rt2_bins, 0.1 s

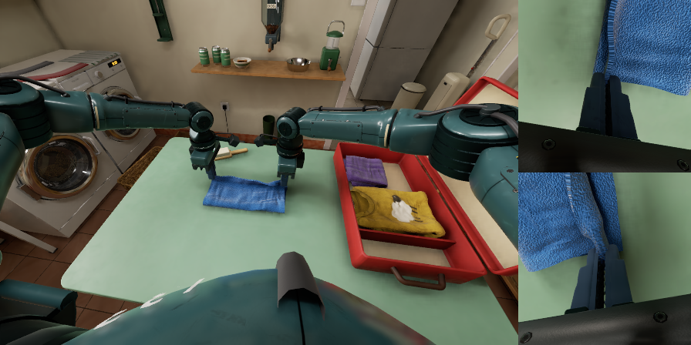R 524 -5 49, 1 1 -100, 100 0 1, 4. L 519 229 47, 0 0 -100, -100 1 0, 2. Base. Head 9 46. Camera 109 12 507, 69 10 -72, 15 -99 0

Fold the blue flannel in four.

0 130 128 125 128 128 128 247 130 128 125 128 128 128 255 128 128 128 128 128
